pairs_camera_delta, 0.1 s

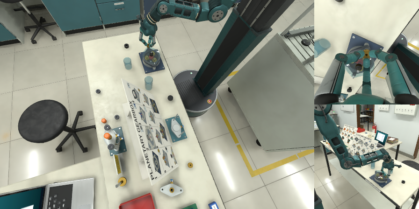R -54 -386 893, -6 37 93, 98 -17 13, 14, tips 0 -15 153, 14 8 152, -13 8 153. Base. Camera 787, 6 -37 -93

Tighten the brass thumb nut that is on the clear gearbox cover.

position x=-1 y=-1 z=-3 rotation rx=+0.6 ry=-3.7 rz=-9.3 grip=-1 thumb thumb_x=+0 thumb_y=-1 thumb_z=+0 index index_x=-1 index_y=+0 index_z=+1 middle middle_x=+0 middle_y=+0 middle_z=+1 | base forward=+0 left=+0 turn_left=+0.0
